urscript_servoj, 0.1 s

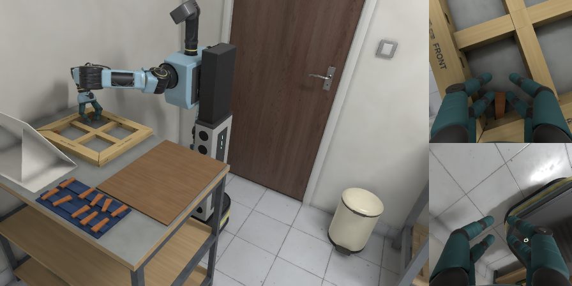R joints 22 32 -118 56 -162 20 131, 149 -281 373, 0 0 -100, -83 56 0, 20, tips 19 -18 131, 19 18 131, -19 18 131, -19 -18 131. L joints 113 62 -126 102 -76 94 104, 392 350 875, -35 12 -93, 34 94 -1, 27, tips 19 21 131, 19 -22 131, -19 -16 133, -19 16 133. Torso joints 633. Base. Camera -754 1266 1634, 38 -76 -53, -87 -49 8
servoj([0.3879, 0.5534, -2.0650, 0.9860, -2.8266, 0.3419, 2.2847]) # right
rq_move(210) # right
set_thumb([0.019, -0.018, 0.131]) # right
set_index([0.019, 0.018, 0.131]) # right
set_middle([-0.019, 0.018, 0.131]) # right
set_ring([-0.019, -0.018, 0.131]) # right
servoj([1.9796, 1.0850, -2.2021, 1.7772, -1.3339, 1.6444, 1.8213]) # left
rq_move(194) # left
set_thumb([0.019, 0.021, 0.131]) # left
set_index([0.019, -0.022, 0.131]) # left
set_middle([-0.019, -0.016, 0.133]) # left
set_ring([-0.019, 0.016, 0.133]) # left
set_torso([0.633])
set_base([0.000, 0.000, 0.0000])

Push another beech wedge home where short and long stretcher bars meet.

set_index([0.019, 0.018, 0.132]) # right
set_middle([-0.019, 0.018, 0.132]) # right
set_ring([-0.019, -0.018, 0.132]) # right
servoj([1.9780, 1.0843, -2.2025, 1.7773, -1.3346, 1.6425, 1.8224]) # left
set_index([0.019, -0.021, 0.131]) # left
set_middle([-0.019, -0.021, 0.133]) # left
set_ring([-0.019, 0.026, 0.132]) # left
set_base([0.000, 0.000, -0.0005])
